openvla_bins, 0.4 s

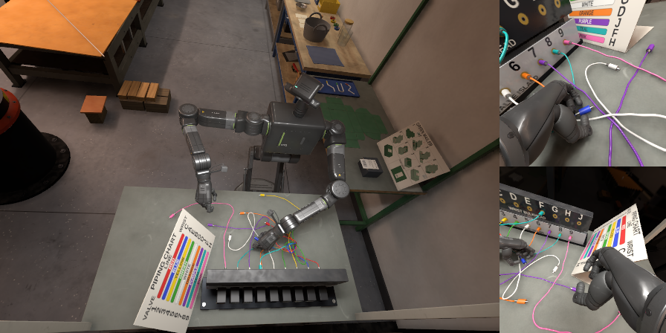R -168 180 1076, 21 60 77, -14 80 -58, 14, tips 18 27 106, 17 68 107, 7 43 74, -10 40 66, -21 40 59. L 38 393 1219, -42 32 85, 58 -62 53, 11, tips 17 -28 106, 17 -66 108, 6 -43 75, -10 -40 66, -22 -39 60. Base. Camera 2057, 15 -56 -81

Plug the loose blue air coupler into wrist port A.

128 128 128 128 128 128 37 128 128 128 128 128 128 128 128 128 128 128 128 128 128 128 128 128 128 128 128 128 11 128 128 128 129 132 128 128 128 128 128 128 128 128 128 128 128 128 128
